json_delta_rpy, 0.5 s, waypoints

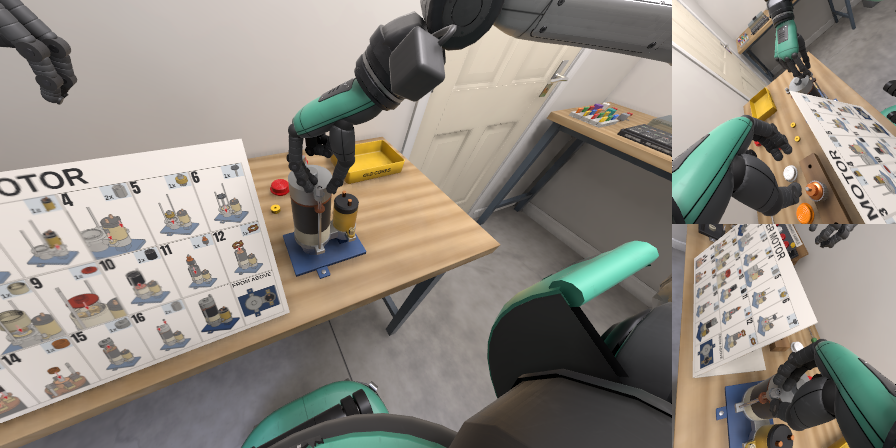R 379 -124 220, 0 0 -100, 63 78 0, 16, tips 15 31 125, 24 62 126, 6 62 125, -10 40 65, -22 39 60. L 495 163 327, 1 0 -100, -1 100 0, 36, tips 15 -21 124, 24 -73 125, 6 -72 125, -10 -40 66, -22 -39 59. Base. Camera 136 -33 422, 60 -30 -74, -39 -92 5

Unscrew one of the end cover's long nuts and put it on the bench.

{"right": {"position": {"x": -1.3, "y": 2.7, "z": 0.2}, "rotation": {"roll": -0.4, "pitch": 0.4, "yaw": -59.8}, "grip": 0.16, "thumb": {"thumb_x": 0.1, "thumb_y": -0.1, "thumb_z": 0.0}, "index": {"index_x": -0.1, "index_y": 0.3, "index_z": 0.1}, "middle": {"middle_x": 0.5, "middle_y": 0.5, "middle_z": 0.2}, "ring": {"ring_x": 0.0, "ring_y": 0.6, "ring_z": 0.7}, "little": {"little_x": 0.2, "little_y": 0.0, "little_z": 0.1}}, "left": {"position": {"x": 0.5, "y": 0.3, "z": -0.3}, "rotation": {"roll": 0.1, "pitch": -0.1, "yaw": 0.2}, "thumb": {"thumb_x": 0.1, "thumb_y": 0.5, "thumb_z": 0.4}, "index": {"index_x": 0.0, "index_y": 0.2, "index_z": 0.2}, "middle": {"middle_x": 0.0, "middle_y": -0.5, "middle_z": 0.1}, "ring": {"ring_x": -0.1, "ring_y": -0.1, "ring_z": 0.3}, "little": {"little_x": 0.4, "little_y": -0.2, "little_z": 0.8}}, "base": {"forward": -0.2, "left": -0.5, "turn_left": 0.0}}
